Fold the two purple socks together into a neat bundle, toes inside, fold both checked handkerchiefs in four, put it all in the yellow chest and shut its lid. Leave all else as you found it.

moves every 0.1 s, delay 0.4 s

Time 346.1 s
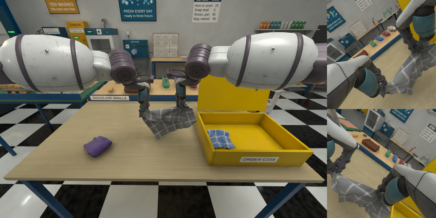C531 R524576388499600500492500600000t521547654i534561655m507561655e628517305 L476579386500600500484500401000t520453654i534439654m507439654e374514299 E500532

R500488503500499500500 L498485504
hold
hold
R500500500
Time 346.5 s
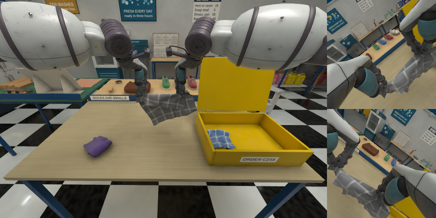C531 R523560391500600500489500599000t521547654i534561655m507561655e625510305 L474560390500600500484500401000t520453654i534439654m507439654e376508297 E500532

hold
hold
hold
hold
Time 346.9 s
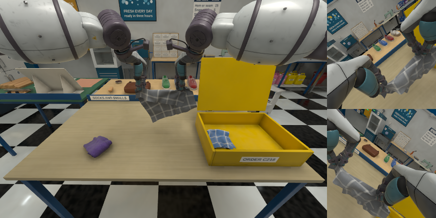C531 R523557391499600500488500599000t521547654i534561655m507561655e625510304 L474556390500600499484499401000t520453654i534439654m507439654e376506297 E500532

hold
hold
hold
hold
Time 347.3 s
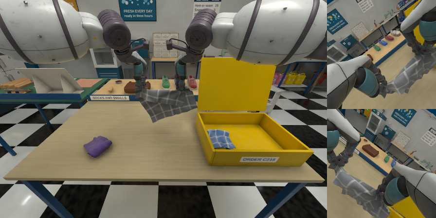C531 R523556391499600500488500599000t521547654i534561655m507561655e625509304 L474556391500600500484500401000t520453654i534439654m507439654e376506297 E500532

hold
hold
hold
hold
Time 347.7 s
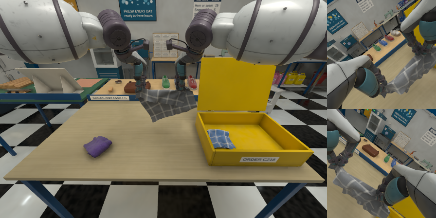C531 R523556391499600500488500599000t521547654i534561655m507561655e625510304 L474556391500600500484500401000t520453654i534439654m507439654e376506297 E500532

R492505507502496500500 L490505502502497501500
R483510514503493500500e491506509 L480511505503494501500
R473515521504492501500e484507514 L471518507504492501500
R468516525504492501500e479508517 L466522509504492500500
R467519527504491501500e475512520 L464524509504491500500
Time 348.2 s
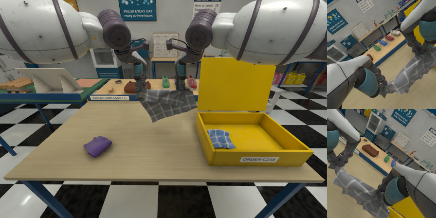C531 R523556391499600500488500599000t521547654i534561655m507561655e625510304 L474556391500600500484500401000t520453654i534439654m507439654e376506297 E500532

R468519527505491501500e476514519 L466525507504491501500
R470521525505491501500e478515517 L472530500504492502500
R472525521505491501500 L480535494505492501500
R480534509505492501500 L490539487504492501500e490515495
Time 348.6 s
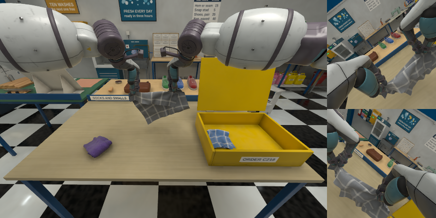C531 R513562399498600505478495597000t521547654i534561655m507561655e618512310 L463562393499600505495505400000t520453654i534439655m507439654e371510294 E500532

R490540497505492501500 L499539482504492501500e496513500
R501541486505491501500 L506537478504492501500e499512503
R508540479504492501500 L509536475504492501500e502513506
R510539475503495501500 L510535474e501512505
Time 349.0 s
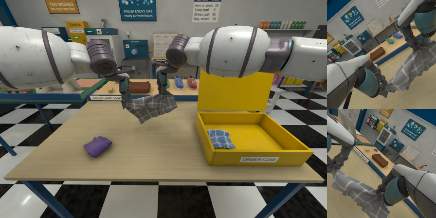C531 R500571409497599510466490593000t521547654i534561655m507561655e608518317 L452574394497599510507511401000t521453654i534439655m507439654e365516290 E500532

R510538473 L509534474501498501500e502512505
R509536472 L508533473
R510535470 L509533472
R511534469e519517489 L510531471
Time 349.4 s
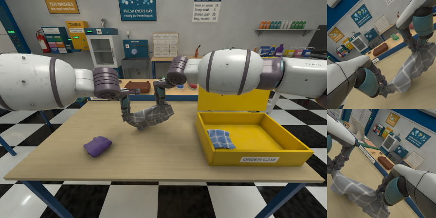C531 R498587405495599516456484588000t521547654i534561655m507561655e613527317 L453590386495599516518517403000t521453653i534439655m507439654e364521291 E500532

R512533469e517515489 L511529470
R512531468e518516488 L511528469
R512530466e518518487 L511528468
R513528466e518518486 L511526468
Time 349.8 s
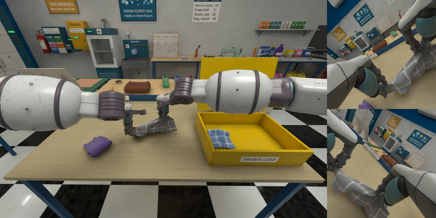C531 R502602393494598517454482587000t521547654i534561655m507561655e622536313 L457604375494598517520518404000t521453654i534439655m507439654e364526292 E500532

R512525467e517516486 L511522469
R510522471e515513488 L509519473
R508515478t503526490m500489494e512509490 L507514480i497512495m500509495
R504508488t502516493i498496498m501497496e506503495 L503508490t502485494i498504498m501501498
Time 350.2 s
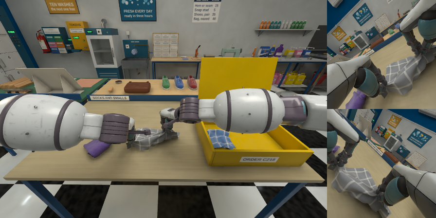C531 R507615380494598517454482587000t521547654i534561655m507561655e629544308 L461616362494598517520518404000t521453654i534439655m507439653e365532294 E500532

Rt500498498i500512501m502513500e503500498 L501503496t501503498i500488501m501486500
Rt500484499i501521501m501517499 Lt500516500i500480501m501477501
Rt500481501i501521500m501522501 Lt500519501i500480500m500478501
Rt500485501i500515500 Lt500514501i500485500m500488501
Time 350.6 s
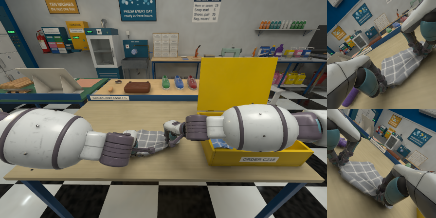C531 R512624368494598517454482587000t521547654i534561655m507561655e635549303 L465623351494598517520518404000t521453654i534439655m508439654e367537297 E500532

Rt500495500i499507499m500507501 Lt500505500i499493499
Ri500502499
hold
hold
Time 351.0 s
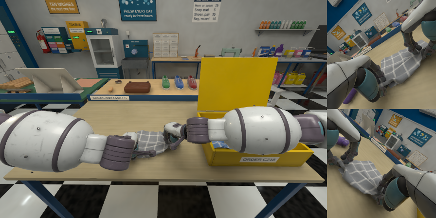C531 R512624367494598517454482587024t522535653i534579656m509579654e636550302 L466624350493598517520518404025t522465653i534421655m509418654e367538297 E500532

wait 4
L500501500
hold
hold
hold
R502497494 L502493493
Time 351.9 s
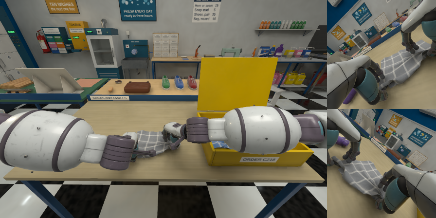C531 R512624367494598517454482587036t522530653i534586655m509586655e636549302 L465624350493598517520518404036t522470653i533414654m509414654e367537297 E500532

R504492489 L504485488
R504481489499501500500 L504471492499502500500
R503472494498503500500t500501500i500498500m500498500 L503462503498503500500t500498500i500501500m500502500
R503468507497507500500t500505500i500495500m500495500e498479502 L502468524497504499500t500495500i500504500m500505500e497478492
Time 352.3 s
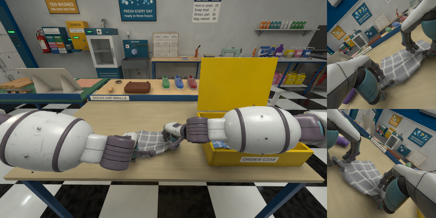C531 R512624367494598517454482587036t522530653i534586655m509586655e636549302 L466624350493598517520518404036t522470653i533414654m509414654e367538297 E500532

R505472518496509499500t500508500m500495500e493478506 L502482542496506499500t500492500i500508500m500505500e500483497
R508481531495510499500t500504500i500495500m500495500e490483509 L503493553495507499500t500496500i500506500m500505500e505490504
R510492538495510499500t500503500i500495500m500495500e488490510 L503498556495507499500t500497500i500504500m500505500e507496506
R511499540496509499500t500503500i500495500m500496500e487495511 L503500556496507499500t500497500i500504500m500505500e509499509
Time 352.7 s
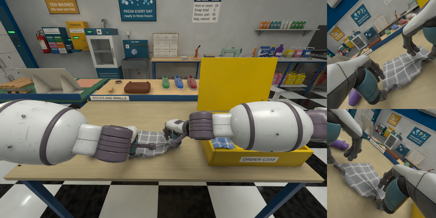C531 R514616364494599515457484589034t522531653i534585655m509585655e638546301 L467612349494599515517516403034t522469653i533415654m509415655e366533296 E500532

R511502538496509499500e487497511 L503501555496507498500e511500511
R509504534496510499500t500499500i499499500e486500511 L503503550497507498500t500498499i500501499m500502499e514501511
R508505529496510499500t500503499i499498499m500497499e486500511 L502506545497507498500t500492498i500503499m500504498
R506507523496510499500t499500500i499500500m500499500e487500510 L502509536497508499500t500501500i500499500m501500500
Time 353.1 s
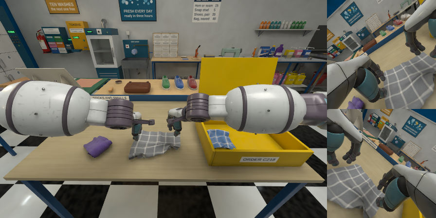C531 R518609378497600508471491595020t522537653i534577655m509577655e633539305 L468609372496600508507508401020t522463653i533422654m509423655e369527297 E500532

R505506517497509500500 L501508528497507499500t500498500i500501500m500501500
R502504509499506500500t500504499i500498500m500498499 L501506515498504499500t500494498i500503499m500503499
Rt501509498i500495499m500496498 Lt501490497i499505499m499505498
R500499499500500499500t501509498 Lt500493498m500503499
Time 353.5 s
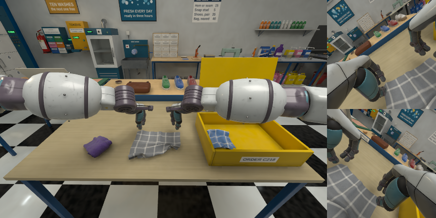C531 R521611389499600502483497599016t522539653i533575654m509575654e628539308 L469611389499600502498502400011t522457652i533425654m509426653e373527302 E500532

Rt500496501i501502500m500503501 Lt499507503i501497502m500495502
R500500500t499494502i501504501
Li501496501
hold
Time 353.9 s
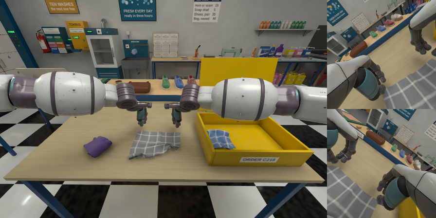C531 R522613393499600500490500600007t522545651i533572654m509572653e625540311 L469613394499600500493500400002t522451650i533429653m509429652e376528304 E500532

R500505500t500503500i500497500m500497500 L500505500t500496500i500505500m500504500
R500513499500501500500t500506500i500495500m500495500 L499513499t500494500i500505500m500505500
R501522499i500495500 L499521498500499500500t500494500i500506500m500505500
R502526500t500504500i500495500m500495500e499511501 L499525498t500495500i500506500m500505500
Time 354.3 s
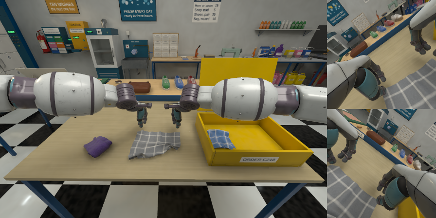C531 R522613393500600500490500599015t521540653i534575655m509576654e625540311 L469613394499600500493500400014t521459653i534425655m509424654e376528304 E500532

R502526500500501500500t500504500i500494500m500495500e499511501 L499525498t500495500i500506500m500505500
R501523500t500504500i500494500m500495500e499511501 L499522498t500496500m500505500
R501518499t500504500m500496500e500510500 L499517499500499500500t500497499i499503499m500502499
R501513499t500502499i499498499m500499499e500506500 L500512499t501490497i499505498m500504498
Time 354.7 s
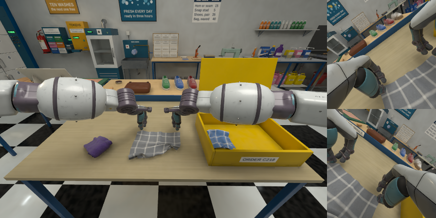C531 R522619392500600500491500600005t521545653i534570655m509571654e625542311 L469619394499600500494500400003t521453654i534430655m509429655e376531305 E500532

R501508503t501509497i498495498m500496498e500503500 L500508503t502481493i498510496m499508496
R501505510t502517493i498491496m499492496e496502503 L500504510t503477491i497512496m499511495
R501505521t503523491i497489495m499490495e493502505 L501504520i497511496
R502504530i497489496e488502508 L502504529
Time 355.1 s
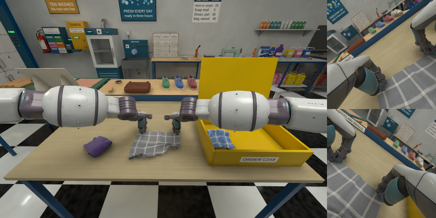C531 R523628392500600500491500600000t522550653i534564655m509565654e624547311 L469627393499600500494500400000t521449653i534436655m509434654e377536305 E500532

R503504537t503520492e486502509 L501504536t503478491
R502504539e484502510 L502504539i497510496
R503504539e483503510 L502504539
R502504540e482503510 L502504540
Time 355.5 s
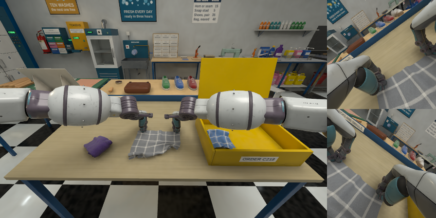C531 R523628398500600500491500600000t521553652i533562654m509562653e623547313 L469627399500600500494500400000t521447653i534438654m509437653e379536308 E500532

R503504540e480504511 L502504540
R502504539e479504511 L502504539
R503504540e479505510 L501504539
R503504540e476505511 L502504540
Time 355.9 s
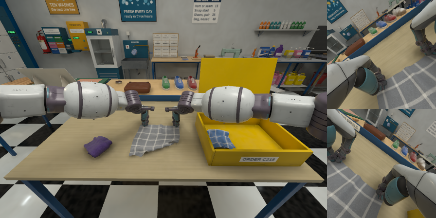C531 R524628413500600499491500600000t521553652i533561654m509562653e616548317 L470627414499600499494499400000t521447653i534439654m509437653e387537313 E500532

R503504540e474505511 L502504540
R502504540 L502504540
R502504539 L501504539
R502503539 L501505539
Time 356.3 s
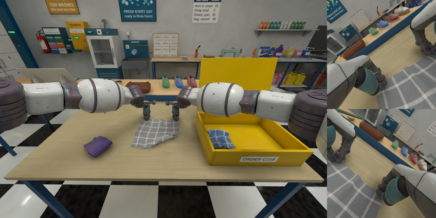C531 R525628429499600499491501600000t521553652i533561654m509562653e607549322 L470627430499600499494499400000t521447653i534439654m509437653e396540319 E500532

R502503536 L502505536
R502504531 L502505531
R502498521 L501499521
R501488511e492492503 L500489511
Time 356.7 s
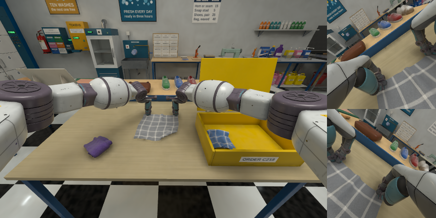C531 R525629444499600499491501600000t521553652i533561654m509562653e596551326 L471627445500600499494499400000t521447653i534439654m509437653e409544325 E500532

R500476499t503515494i499494497m499496497 L500477498t503483493i498506497m499505497
R499467485t501496499i501509501m500511501 L499467484t501503499i502488502m500490500
R500470470t501476502i502526501m501526502 L499469470t501523501i502477501m501475501
R501480458t500468502i502532502m501531503e543481486 L500480459t501527502i500474500m501471501
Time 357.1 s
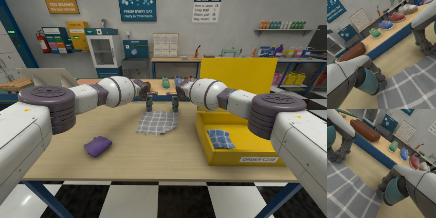C531 R526628454499600499491501600000t521553652i533562654m509562653e584555329 L472626455500600499494499400000t521446653i534438654m509437653e422549328 E500532

R502492454i499518500m500519501e543484484 L501491455t500528501i499480499m500480501
R501497456i498510499m500509500e537488485 L500496457t499515500i498487499m499491500e466481483
R500499463t500496500i499504499e528493487 L500498463
R500498471e520495490 L500497470
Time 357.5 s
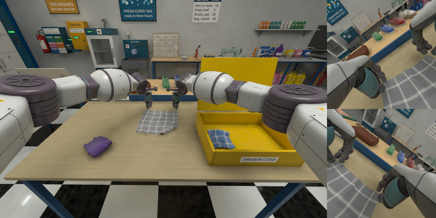C531 R526616447500600501492499600020t522540653i535579655m509581654e591547328 L472615448499600501494501400017t522458653i536422656m510419654e414541326 E500532

R501500481e512497494 L500499480
R500500492
hold
hold
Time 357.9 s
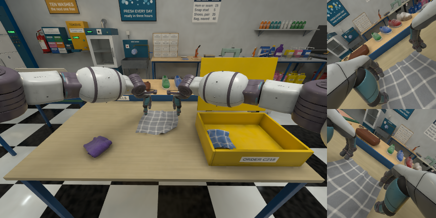C531 R526614430500600501492498600053t521521653i534595655m509595655e607542321 L472613431499600501495501400053t521479653i533405654m509405654e399533319 E500532

R500500500
R497503497500501500500 L498503498500501500500
R491508493500502500500 L495510495500503500500
R485516489500503500500 L492519494500505499500
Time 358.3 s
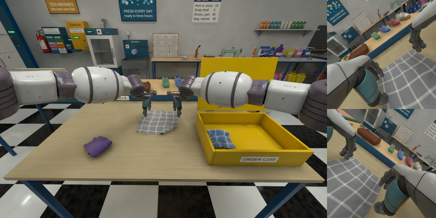C531 R526614426500600500492500600054t521521653i534595655m509595655e610541320 L472613427499600500494500400054t521479653i533405654m509405654e396532317 E500532

R483521488500503500500 L492524495500505499500
R486525491500502500500 L494525496499504499500
R492524495500502500500e495509502 L498522498499503500500
R498520498 L500518499500502500500
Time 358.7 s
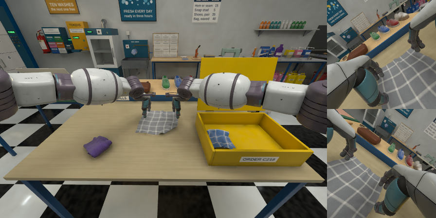C531 R524616424499600500493500600054t521521653i534595655m509595655e609542320 L471615426499600500492500400054t521479653i533405654m509405654e394532317 E500532

R500515500 L501513500
R500510500 L500508500
hold
hold
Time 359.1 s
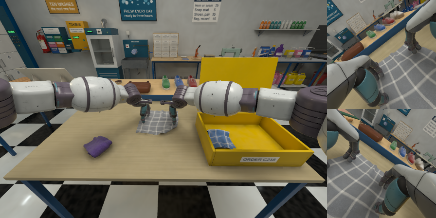C531 R519626421500600500497500600054t521521653i534595655m509595655e607546321 L469625424500600499486499401054t521479653i533405654m509405654e392538316 E500532

Rt501499500
Rt501504500i500496500m500496500 Lt500495500i500503500m500503500
Rt501506500i500494500m500494500 Lt500493500i500504500m500504500
Rt501505500i500494500 Li500504500m500504500
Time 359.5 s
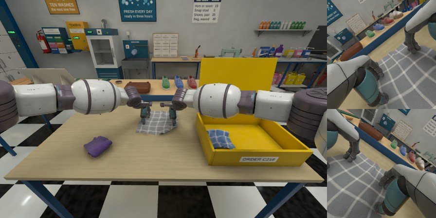C531 R519628421499600500497500600054t521521653i534595655m509595655e606548322 L469627425500600500486500401054t521479653i533405654m509405654e392540317 E500532

R501505501t501505500i500494500m500494500 Li500504500m500504500
Ri500494500m500494500 Lt500494499i500504500m500504500
Rt501505500i500494500m500494500 Li500504500m500504500
Ri500494500m500494500 Li500504500m500504500
Rt500505500i500494500m500494500 Lt500496500i500504500m500504500
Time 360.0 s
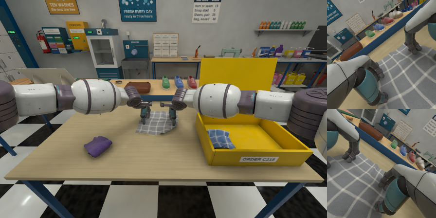C531 R519628421499600500497500600045t521524653i534589655m509590655e606548322 L469627425500600499486499401047t521476654i533409654m509409654e392540317 E500532

Rt500506500i500494500m500494500 Lt500496500i500504500m500504500
Rt500506500i500493500m500494500 Li500504500m500504500
Rt500507500i500493500m500494500 Lt500495500i500504500m500504500
Rt501507500i500493500m500494500 Li500504500m500504500
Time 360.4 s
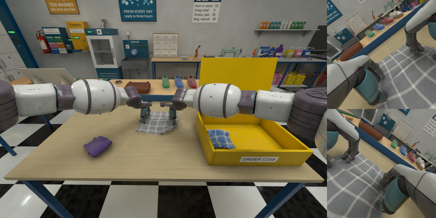C531 R519628421499600500497500600035t521526653i534582655m509582655e606548322 L469627425500600500486500401038t521472653i533413654m509414654e392540317 E500532

Rt501507500i500493500m500494500 Lt500494500i500504500m500504500
Rt501508499i500493499m500494499 Lt500493499i500504500m500504500
Rt500508499i500493499m500494499 Li500504500m500504500
Rt500507500i499494500m500495500 Lt500493499i500504500m500504500
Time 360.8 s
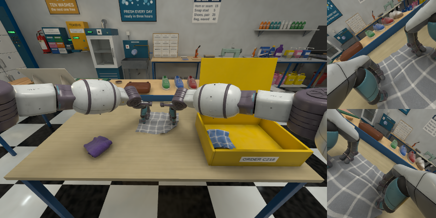C531 R519628421499600500497500600021t521532654i534573655m509573655e606548322 L469627425500600499486499401031t521471654i533419654m509420654e392540317 E500532

Rt500506500i499495500m500495500 Lt500495500i500504500m500504500
Rt500506500i500496499m500495500 Lt500496500i500505500m500504500
Rt500508499i500497499 Lt500496500i500505500m500504500
Rt500508500 Lt500495500i500505500m500504500
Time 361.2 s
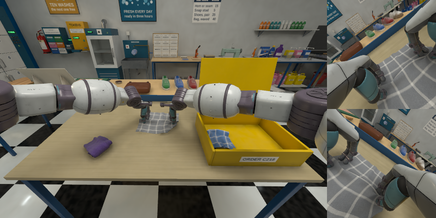C531 R519628421499600500497500600007t521538653i534565655m509566654e606548322 L469627425500600499486499401022t521466653i533424654m509424654e392540317 E500532

Rt501508498i499498499m499497498 Lt500495500i500505500m500504500
Rt502517495i498493497m499492496 Lt500494500i500505500m500505500
Rt503525491i497488496m498488494 Lt500493500i500505500m500505500
Rt503528490i496488495m498487493 Lt500492499i500506499m500505500
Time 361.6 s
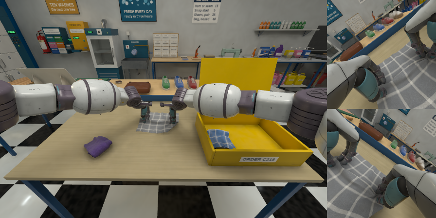C531 R519628421499600500497500600000t521542654i534562655m509562655e606548322 L469627425500600500486500401013t521463653i533429655m509429654e392540317 E500532

Lt501491499i500505499m500505500
Lt501492499
Rt504527490 Lt500493499i500502500
Lt500492499
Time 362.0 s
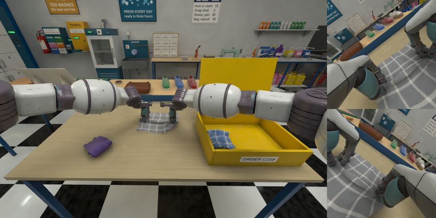C531 R519628421499600500497500600000t521544654i535560654m509562655e606548322 L469627425500600499486499401004t521459654i534435655m509435654e392540317 E500532

Lt500491499
Lt501491498i499503499m500503499
Lt502482494i497508497m499508496
Lt503474490i496512495m498512493
